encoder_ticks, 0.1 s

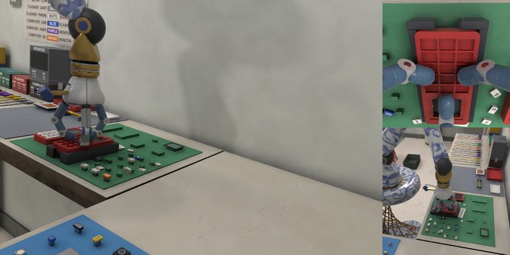R joints -19 32 -51 123 36 42 -111, 404 -153 883, -1 -1 -100, 57 82 -1, 28, tips 0 -22 132, 19 11 132, -19 11 132. Torso joints 520. Base. Camera -83 -678 1122, 86 45 -24, 49 -86 13
1833,2411,1470,3442,2463,2528,785,28,0,-22,132,19,11,132,-19,11,132,520,0,0,2048

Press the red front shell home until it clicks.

1845,2429,1483,3443,2486,2518,767,29,0,-23,132,19,11,132,-19,11,132,519,0,0,2048
